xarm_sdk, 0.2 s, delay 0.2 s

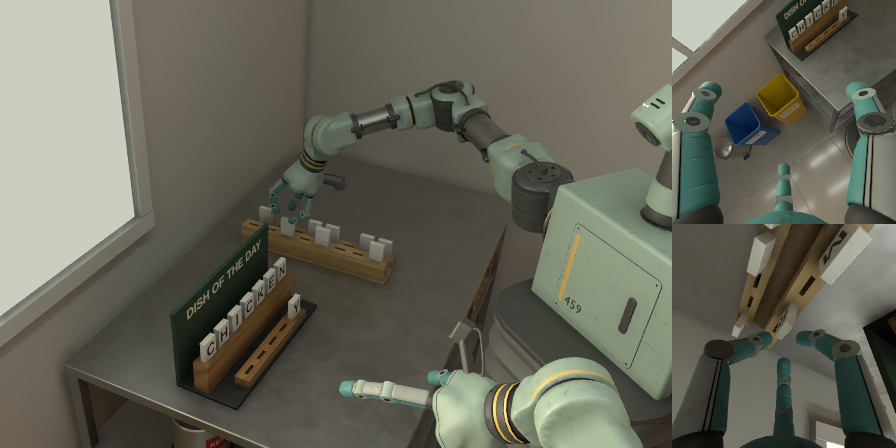R 282 -756 128, 25 -28 -93, 75 66 0, 32, tips 0 -24 147, 21 12 147, -21 12 147. L 490 69 363, 30 -70 -64, -90 -44 5, 142, tips 0 82 147, 71 -41 147, -71 -41 147. Base. Camera 840 519 991, -40 -74 -54, -90 44 6
right.set_servo_cartesian([282.0, -755.7, 127.9, -179.9, 22.1, 131.1])
right.set_gripper_position(194)
right.move_thumb(0.0, -23.9, 146.8)
right.move_index(21.3, 12.2, 146.9)
right.move_middle(-21.0, 12.2, 146.7)
left.set_servo_cartesian([490.4, 69.4, 363.2, 175.6, -49.7, -60.8])
left.set_gripper_position(850)
left.move_thumb(0.0, 82.0, 146.6)
left.move_index(71.1, -41.0, 146.5)
left.move_middle(-71.1, -41.1, 146.5)
base.move(0.0, 0.0, 0.0)

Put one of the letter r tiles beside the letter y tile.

right.set_servo_cartesian([280.8, -756.4, 99.6, -179.9, 22.0, 131.1])
right.set_gripper_position(126)
right.move_thumb(0.0, -17.9, 146.8)
right.move_index(16.3, 9.2, 146.9)
right.move_middle(-17.0, 9.2, 146.7)
left.set_servo_cartesian([490.5, 69.2, 363.2, 175.6, -49.8, -60.8])
base.move(-0.1, 0.0, 0.0)
